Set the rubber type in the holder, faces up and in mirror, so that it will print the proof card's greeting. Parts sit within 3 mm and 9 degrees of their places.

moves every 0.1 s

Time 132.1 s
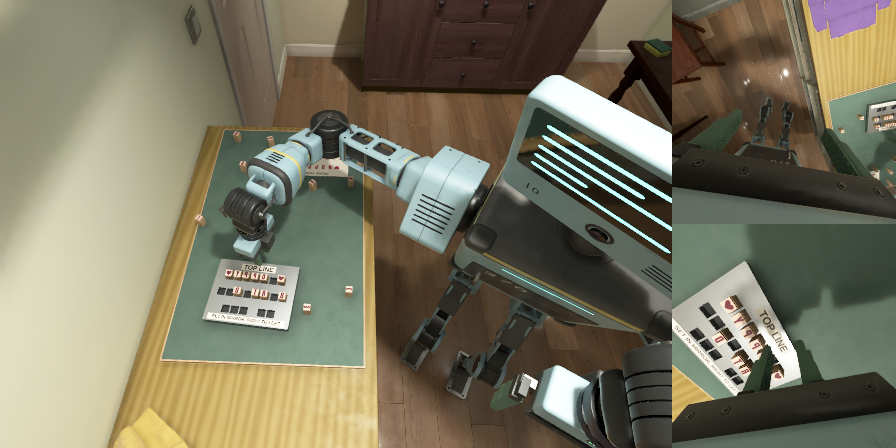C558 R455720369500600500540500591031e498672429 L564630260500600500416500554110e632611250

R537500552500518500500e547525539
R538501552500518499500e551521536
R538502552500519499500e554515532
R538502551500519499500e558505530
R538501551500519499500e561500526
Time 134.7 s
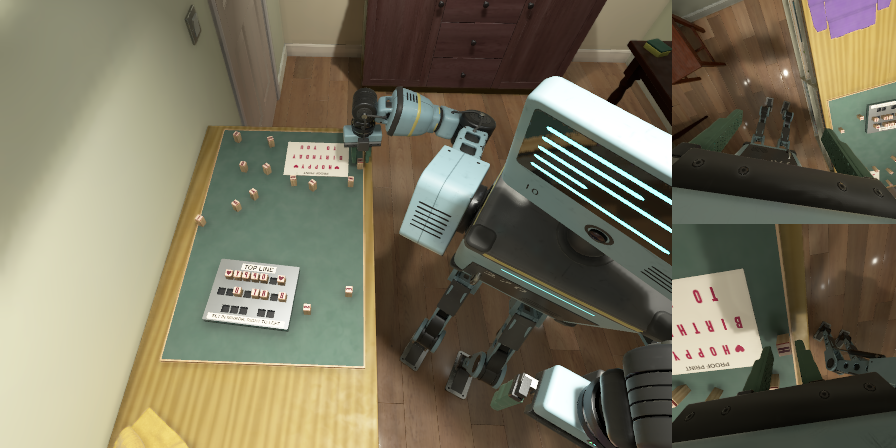C558 R522728458501600500600499505031e597686445 L564630260500600500416500554110e632611250

R500507500e499507498
hold
hold
hold
R500500500500500500469
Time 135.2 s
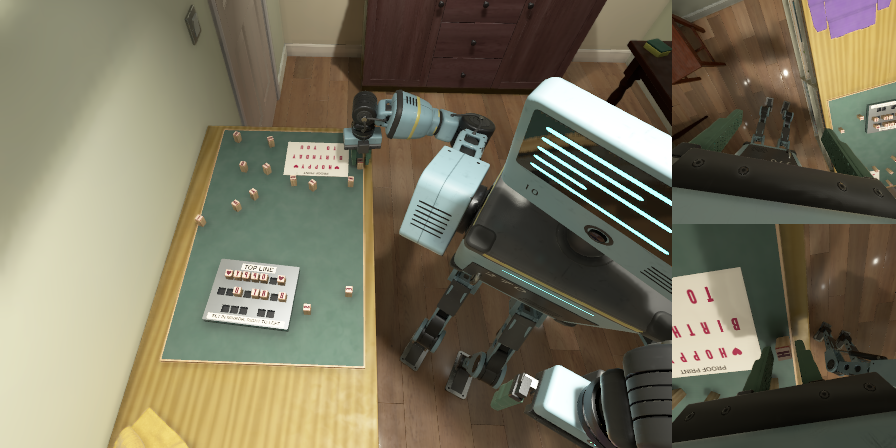C558 R522731458500600500600500505031e597687444 L564630260500600500416500554110e632611250

hold
hold
hold
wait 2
R499494498
R496487495500498500500
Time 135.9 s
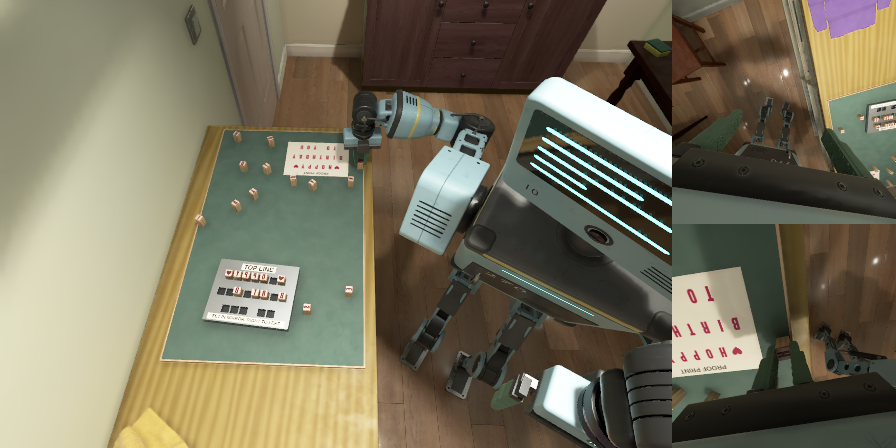C558 R522730458500600500600500505017e596687445 L564630260500600500416500554110e632611250

R490480485500494500500
R482474473500489500500
R473472460500484500500
R467475450500480500500e458491517
R464483444500478500500e449495516
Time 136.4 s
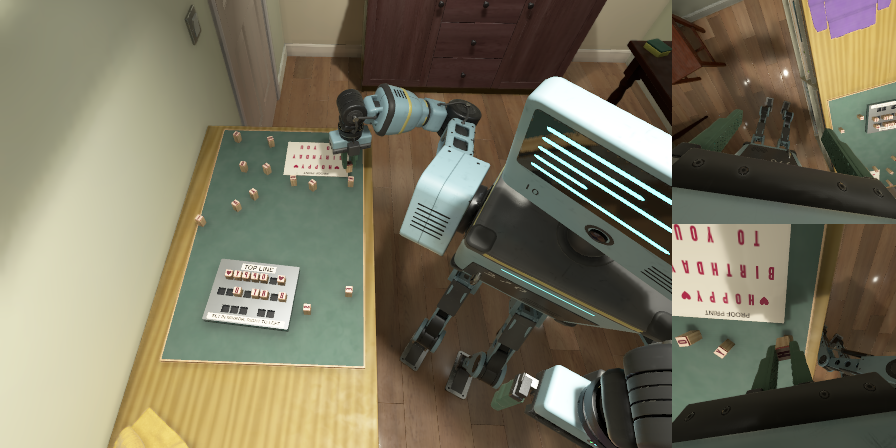C558 R510716441500600501596500529017e583681452 L564630260500600500416500554110e632611250

R463491442500477500500e440498512
R463497441499477500500e437498508
R464499441499477500500
R465499440500477500500
R465500440500477501500
